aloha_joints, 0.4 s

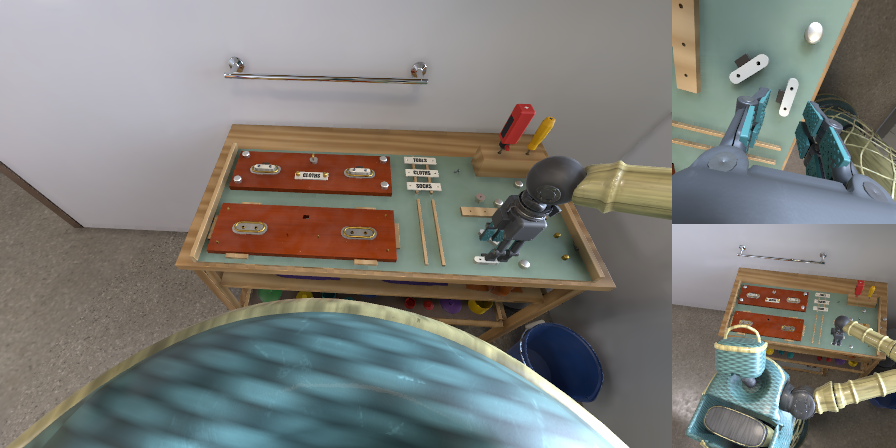R joints 117 60 45 128 88 65 -36, 559 -282 82, 0 1 -100, -99 -17 0, 46. Torso joints 663. Base. Camera 120 14 700, 55 13 -82, 22 -97 0
[2.038, 1.047, 0.790, 2.242, 1.528, 1.133, -0.629, 0.41, 0.663, 0.000, 0.000, 0.000]

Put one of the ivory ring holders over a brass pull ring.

[2.017, 1.041, 0.775, 2.228, 1.503, 1.117, -0.629, 0.41, 0.663, 0.000, 0.000, -0.001]
